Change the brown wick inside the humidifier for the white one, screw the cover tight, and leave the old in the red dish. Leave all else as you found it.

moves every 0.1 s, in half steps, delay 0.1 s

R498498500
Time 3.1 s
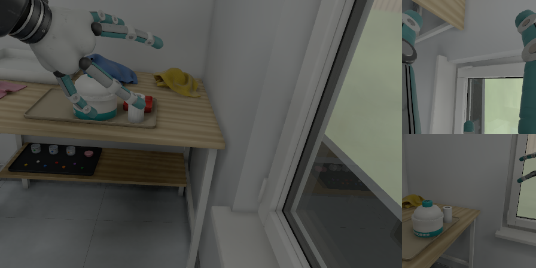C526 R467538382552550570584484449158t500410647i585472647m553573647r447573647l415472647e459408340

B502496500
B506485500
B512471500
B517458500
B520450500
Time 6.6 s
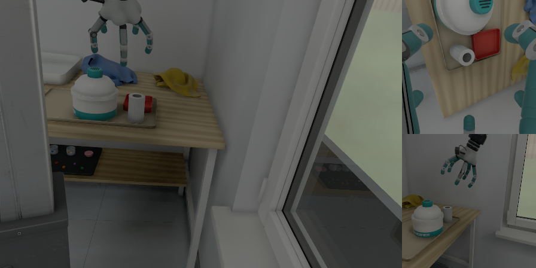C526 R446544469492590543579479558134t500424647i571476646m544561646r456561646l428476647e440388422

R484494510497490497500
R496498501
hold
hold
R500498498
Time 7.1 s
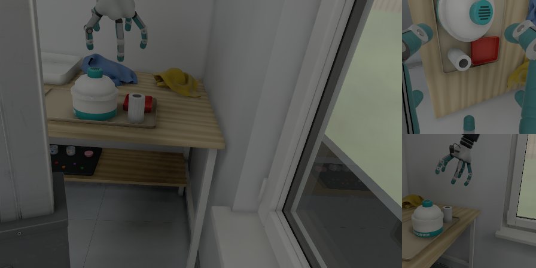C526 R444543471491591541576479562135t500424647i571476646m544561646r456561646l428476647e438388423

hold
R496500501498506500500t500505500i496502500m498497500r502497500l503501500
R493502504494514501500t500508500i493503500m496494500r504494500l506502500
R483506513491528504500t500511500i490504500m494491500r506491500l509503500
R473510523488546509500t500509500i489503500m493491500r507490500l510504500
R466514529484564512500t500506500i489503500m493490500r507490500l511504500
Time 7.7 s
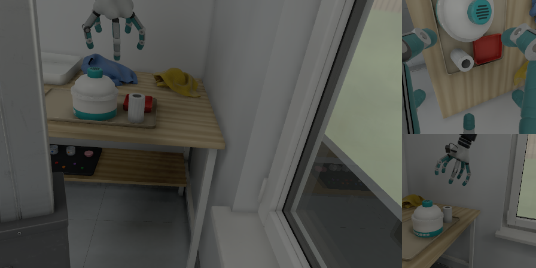C526 R442544473495592538585484550118t500434647i564480646m540554646r460554646l435479647e433388426

R459518535483578513500t500504500i489503500m493491500r507491500l511504500
R458518537485582514500t500505500i489504500m493490500r507491500l511504500
R461516534487578514500t500506500i489504500m493491500r507491500l511503500
R465514532489578513500t500507500i495502500m497496500r503496500l505501500
R463516534489586515500t500508500i496501500m497496500r503496500l505501500
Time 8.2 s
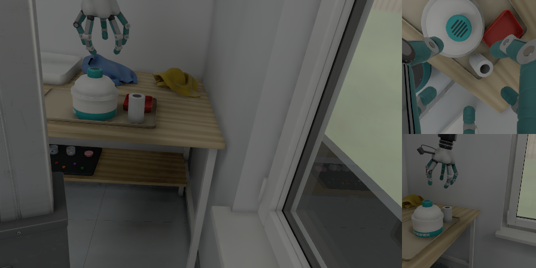C526 R432549482505597525599498488092t500441647i549484646m530542646r470542646l450484647e422392433

R462520536489594515500l504501500
R463524534487598516500t500506499i489504498m493490498r507490498l512504498
R470528528487596516500t500501500i499500500m500499500r500499500l501501500
R482532517489586515500t500503500l499500500
R492534508489570513500i504499501
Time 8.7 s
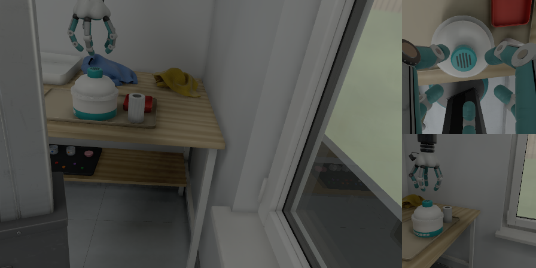C526 R423556491505600508554504416074t500450646i541487645m525534646r475535646l459487646e415402441

R497526503492548508500t500503500
R500516500495530505500m500501500r500501500
R502506500499514502500
hold
R500498498
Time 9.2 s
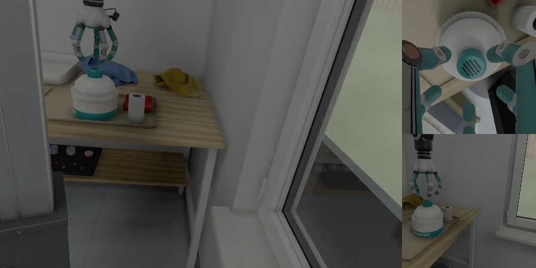C526 R421562493500600500514500401078t500453646i545486646m527538646r472538646l455486646e416410444

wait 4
R501496496
hold
hold
hold
R501512498t500503500i497501500m498497500r502497500l503501500
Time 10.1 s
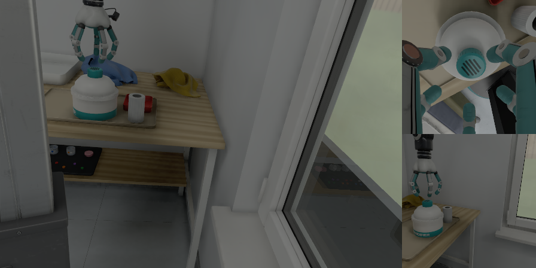C526 R421562492500600500514500401078t500453646i545486646m527538646r473538646l455486646e416409444

R503526497t500507500i494502500m496495500r504495500l506502500
R505542497t500509500i491503500m495492500r506492500l509503500
R503548497t500511500i489503500m494491500r506491500l511504500
R501542498t500511500i489503500m493491500r507490500l511504500
R501528498t500511500i489503500m493491500r507490500l511504500
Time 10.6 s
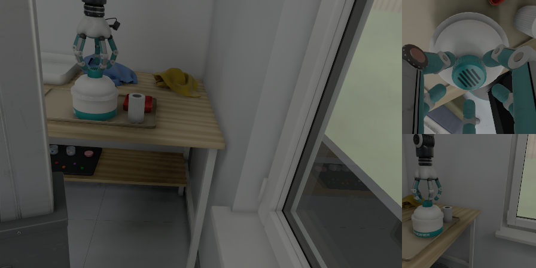C526 R422570492500600500514500401060t500462646i536488646m523531646r478531646l464488647e417416447

R501516498t500502499i497501499m498497499r502497499l504501499
R500506498t500510495i485505493m491488493r509488493l515504493
Rt500520490i474509485m484477485r517477484l527508484
Rt500526486i466511478m479471478r521470477l535511477
Rr520471478
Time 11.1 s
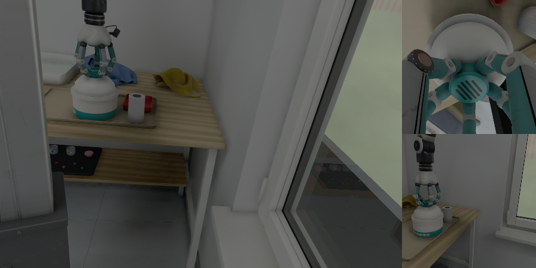C526 R422575492500600500514500401042t500471645i527491645m517523645r483524645l472491645e417420448

hold
R501498498500498498500
R501500498500486498500
R500502498500466500500
R500502498500436500500
R500502498500410500500i467507479m482471479r522473478l533513478
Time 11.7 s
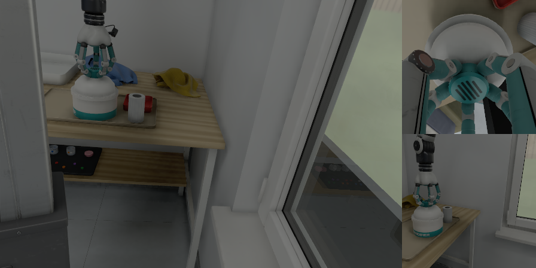C526 R422575492500600500526500404041t500472645i527493645m515524645r482522645l473490645e417420449

R500502498500398500500
R501502498500396500500
R501502498500396500500
R501502498500396500500
R501502498500396498500
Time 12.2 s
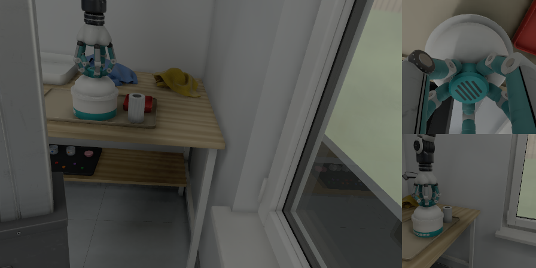C526 R422575492500600500596500471041t500472645i527492645m516523645r483523645l473491645e417420448

R501502498500396498500
R501502498500396500500
R501502498500398500500
R501502498500398500500
R501502498500396500500
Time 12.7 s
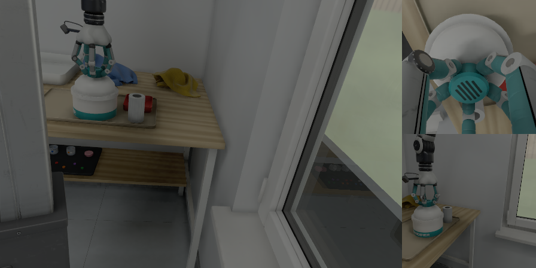C526 R422575492500600500584500555041t500472645i527492645m516523645r483523645l473491645e417420448

R501502498500396500500i467507479m482472480r522473479l533513478
R501500498500396500500
R501500498500398500500
R502500500502398500500
R502500500502396500500r519472479l533510479
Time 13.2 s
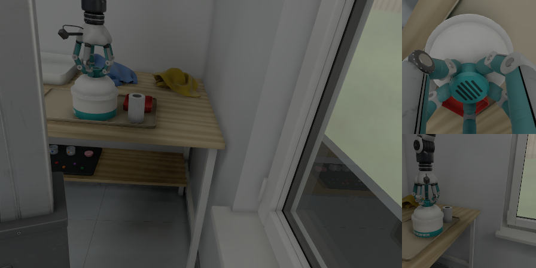C526 R422575492500600500502500600041t500472645i527490645m517522645r484524645l473493645e417420448

R501500498500396500500
R501500498500396500500
R501500498500398500500t500525486i467510479m479474480r518471479l533509479
R501500498500398500500
R500498498500396500500
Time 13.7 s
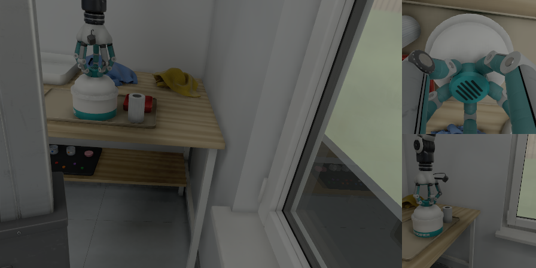C526 R422574492500600500414500550041t500472645i527490645m518522645r485524645l473493645e417420448

R500498500500396500500
R502498500500398502500
R501498498500398502500i467510479m479474480r518471479l533508479
R500498498500398500500
R500498498500398500500
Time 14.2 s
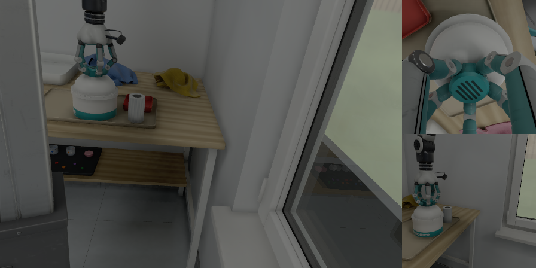C526 R422574492500600500406499466041t500472645i527491645m517523645r484524645l473492645e417420448

R500498498500400500500
R501498498500420500500
R501496498500446500500
R500498498500472502500
R500498498500490502500
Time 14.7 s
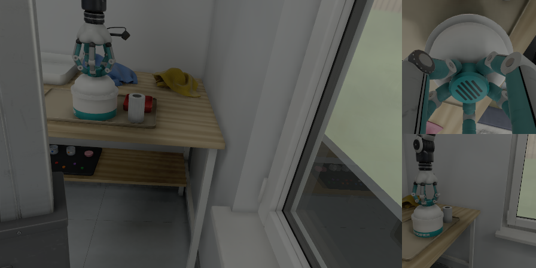C526 R422574492500600500461500408041t500472645i527491645m517523645r484523645l473492645e417419448

hold
hold
R500496498t500516492i478506489m487483489r512481489l522506489
R500494498t500503499i496501499m497497499r502496499l504501499
Rt500499500i501500500m500501500r499500500l499500500
hold
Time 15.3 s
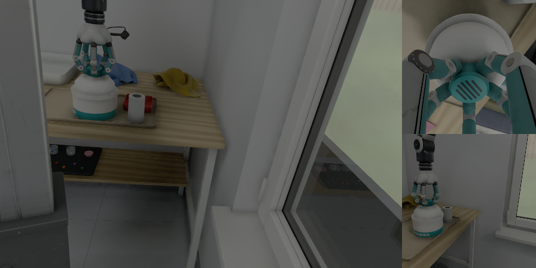C526 R422574492500600500463500407042t500471645i527491645m517524645r483524645l472491646e417419448

Rt500500499m500500499r500500499l500500499
R501498498500502500500t500500499i500500499m500500499r500500499l500500499
R501498498500516500500t500498499i501499499m501501499r499501499l499499499
R500496498500536500500t500498500m501501500l499499500
R500496498500564500500r499501500
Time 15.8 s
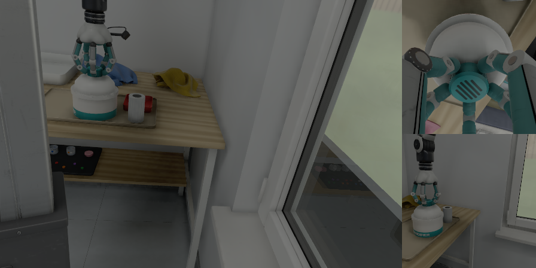C526 R422574492499600500455499411047t500468645i530490645m518525645r482526645l470491645e417419448

R500498498500588500500t500500501
R500500498500600500500
R500500498500604500500t500499501i502500501m501501501r499501501l498500501
R501498498500604500500m501502501r499502501
R501498498500604500500t500498500i502500501l498499501
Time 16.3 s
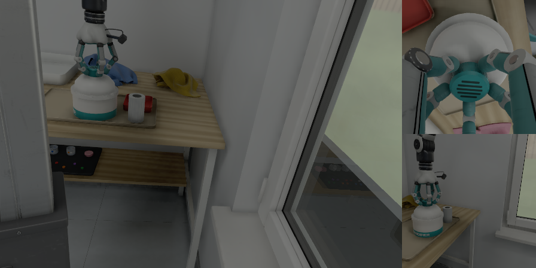C526 R422574492499600500401499486051t500467646i531490645m520527646r480527646l468490646e417419448

R500498498500604500500i502499501m501502501r499502501
R500498498500602500500t500498501i502499501l498499501
R500498498500602500500
R500498498500602500500m501501500l499500500
R500498498500600500500i501500500
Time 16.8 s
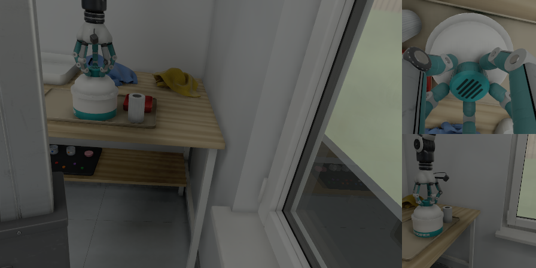C526 R422574492500600500426500568055t500464647i533489646m520528647r480529646l466489647e417419448

R501498498500600500500
R501498498500600500500
R500498498500600500500
R500498498500602500500
R500498498500602500500
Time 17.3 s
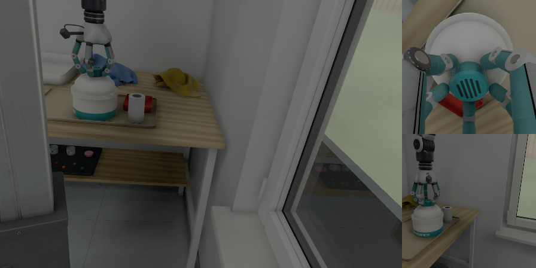C526 R422574492500600500522500598055t500464647i534489646m521529646r480529646l466489647e417419448

R501498498500600500500
R501498498500600500500
R500498498502598500500
R500498498502580500500
R500498498500554502500
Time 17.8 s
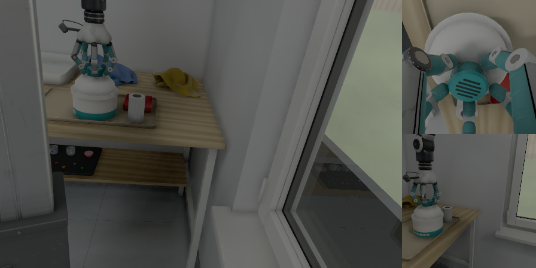C526 R422574492501600500587499549055t500464647i534489646m521529646r480529646l466489647e417419448

R501498498500528502500
hold
hold
R500500498t500502500i499500500m500499500r500499500l501500500
Rt500506500i496501500m498496500r502496500l504501500
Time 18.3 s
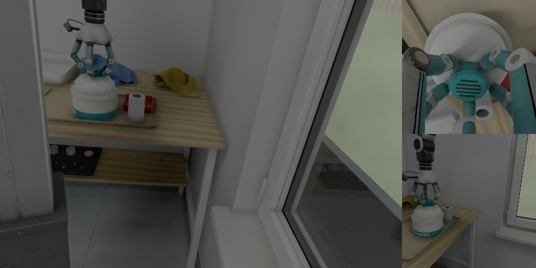C526 R422574492500600500595500533055t500464647i534489646m521529646r480529646l466489647e417419448

R500500498i493502500m495494500l505501500
Rt500506500m496495500r503496500l505502500
Rt500501499m497496500r503496500l505502500
R500498498500498500500i500501500m497496500r503496500l501500500
R501500498500484500500t500507497i493502497m496494497r504495497l507502497
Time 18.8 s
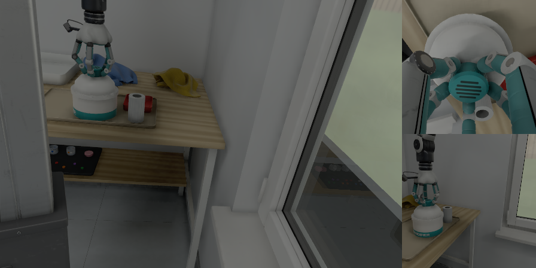C526 R422574492500600500594500533045t500469647i529491647m517524647r482524647l471490647e417419448

R500500498500466500500t500518493i479507490m487483490r512483490l521507490
R500500498500438500500t500527486i467510479m481473479r520474480l533511479
R500498498500414500500t500529484i464511476m479470476r522471477l536512476
R501498498500400500500i466510478l535511477
R501498498502396500500t500527486i467509479m480471478r521472479l534510478
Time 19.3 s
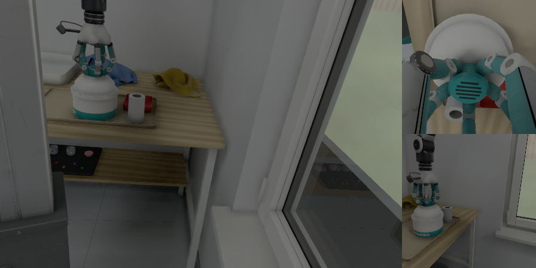C526 R422574492500600500564500577041t500471646i527492646m516523646r483523646l472492646e417420448

R500498498502396500500
R500498498500396500500
R500498498500396500500
R501498498500396500500t500526486r520473479l533509479
R501498498500396500500i468509480m481472479
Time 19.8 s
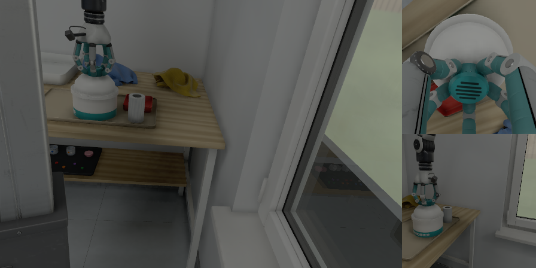C526 R422574492500600500462500592041t500472646i527492646m516523646r483523646l472492646e417419448

R500498498502396500500
R500498498502396500500
R500498498500396500500
R500498498500396500500
R501498498500396500500
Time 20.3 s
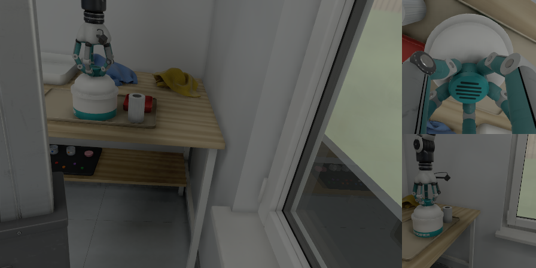C526 R422574492500600500404500529041t500471646i527492646m516523646r483523646l472492646e417419448

R501498498500396500500
R500498498500396502500
R500498498500396502500
R501498498500398500500
R500498498500408500500
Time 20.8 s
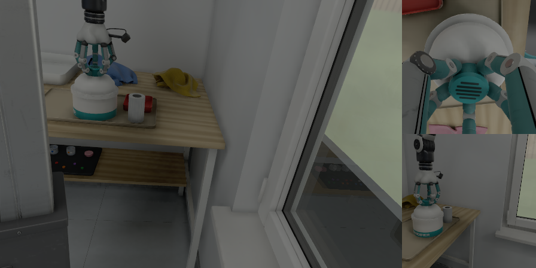C526 R422574492500600500430500429041t500472646i527492646m516523646r483523646l472492646e417419448

R500498498500434500500
R501496498500460500500
R501492498t500525487i467508480r519472480
R500486498
R500478498500500500500
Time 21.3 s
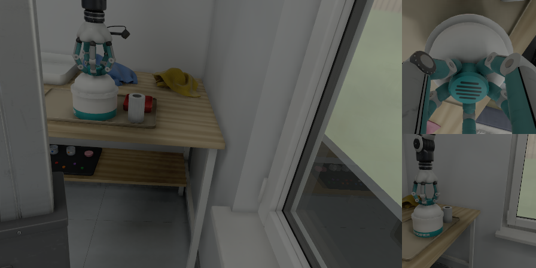C526 R422573492500600500458500409041t500471646i527492646m516523646r483523646l472492646e417419448

R500474498
R499478496
R499484496
hold
hold
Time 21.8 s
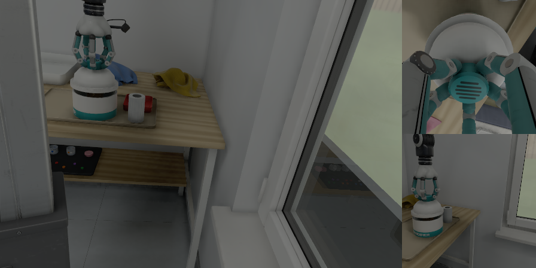C526 R422568492500600500458500409041t500471646i527492646m516523646r483523646l472492646e417414446

Ri468508480r519473480l533508480
hold
R501494498
R501484498
R506474499500502500500
R514464499500506500500
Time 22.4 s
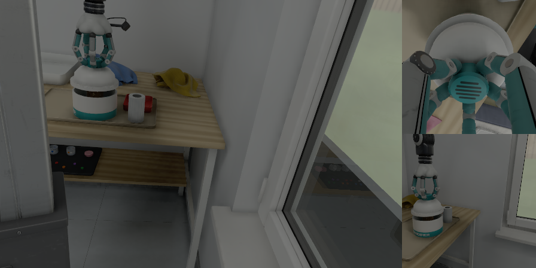C526 R422566492500600500458500409041t500471646i527492646m516523646r483523646l472491646e417413446

R533460498500514500500
R557468496500524500500
R581480496500534500500
R600494498500542500500
R609504500502546500500
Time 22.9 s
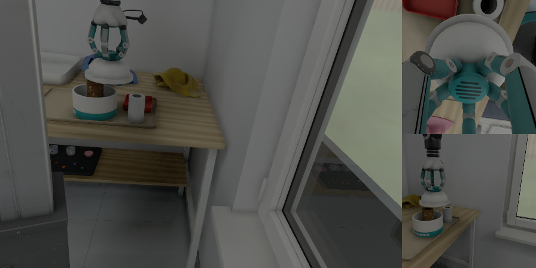C526 R440559492500600500436500424040t500471646i527492646m516523646r483523646l472491646e427408442

R613508497502546500500
R613508497500546498500
R613508497500548498500
R610508495501548498500
R610506495501548498500
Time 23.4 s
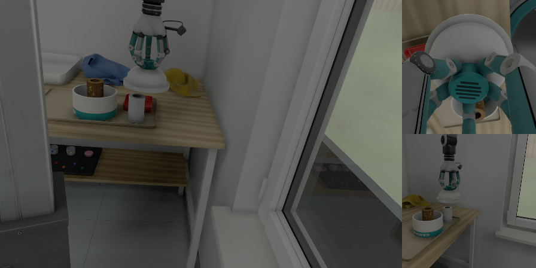C526 R468562491500600500410500456040t500471646i527492646m516523646r483523646l472491646e442414439

R608506496501546498500
R606510496500544498500
R596518497500540500500
R578534497502532500500
R553552497501524498500
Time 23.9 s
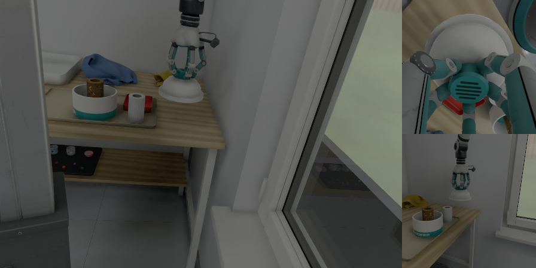C526 R499568491500600500400500498040t500471646i527492646m516523646r483523646l472491646e458429435

R528572497501514498500
R510584498i468507480l533508479
R501584498
R500574498
R498556499
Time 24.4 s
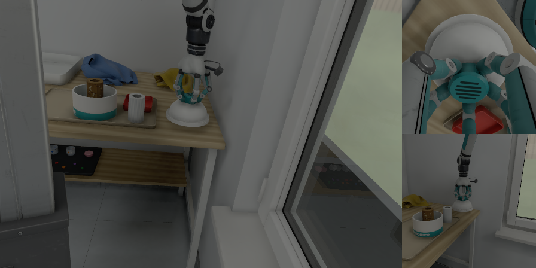C526 R503589490501600500400501504040t500471646i527491646m516522646r483523646l472491646e461451435

R498536499
R500516498
R500506498
hold
hold
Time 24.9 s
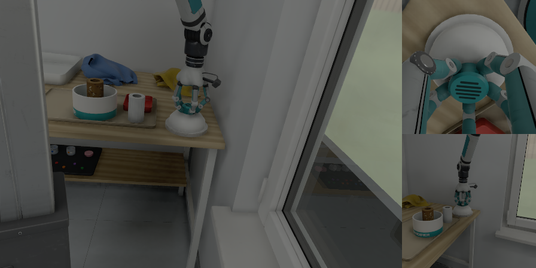C526 R503595491501600500400501504040t500471646i527491646m516522646r483523646l472491646e460458435

hold
hold
hold
R497496497
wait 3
R500500498t500516493i479504490m488482489r512482490l522505489
Rt500503499i496501499m498497499r502497499l504501499
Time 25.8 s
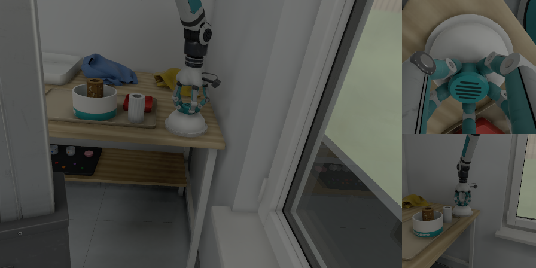C526 R502595491501600501400501504040t500471646i527491646m516522646r483523646l472491646e460457435

R499500496t500499500i501500500m500501500r500501500l499500500
hold
Rt500500499m500500499r500500499
Rt500500499i500500499m501500500r500500499l500500499
R497492497t500496500i503499500m502503500r498503500l497499500
R497480497t500492500i508497500m506507500r495507500l492497500
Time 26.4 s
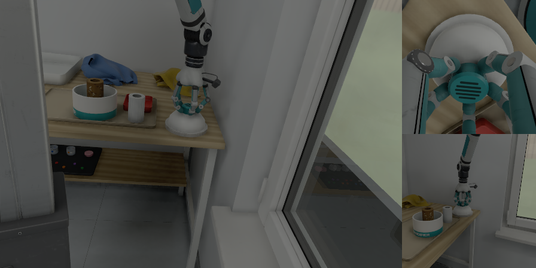C526 R503595490501600501400501504046t500468646i529491646m518524646r482525646l470491646e460457435

R500460498t500489500i512496500m507510500r493510500l489496500
R500442498t500489500i512496500m508510500r493510500l489496500
R496432499500498500500t500489500i512496500m507510500r493510500l489496500
R487430497500496500500t500490500i511496500m507510500r493509500l489496500
R467440498503488497500t500489500i511496500m507510500r493509500l489496500
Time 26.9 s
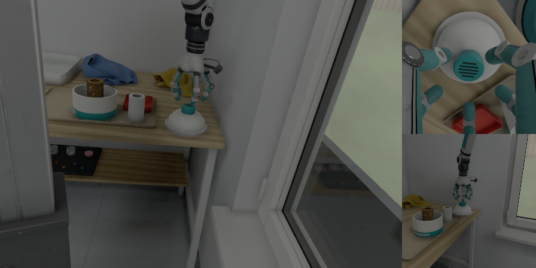C526 R502582490501600501400501503077t500453647i544486646m527537646r473537646l456486646e460445435

R444454498505476495500t500491500i509497500m506508500r494508500l491497500
R417472498506466492500
R401486498507460488500
R390494497507456486500
R392494498507456488500
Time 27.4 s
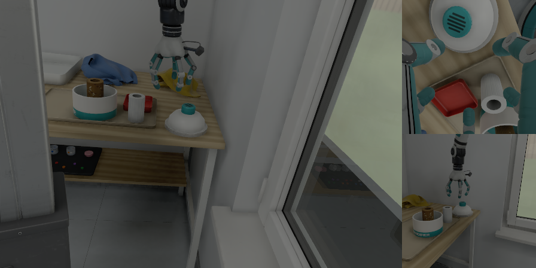C526 R479574491510599509405512471099t500442647i554482646m534546646r466546646l446482646e448423440

R415496497506464490500
R439496497504474491500
R450496498502480493500
R450498496502480493500
R451498496502482493500
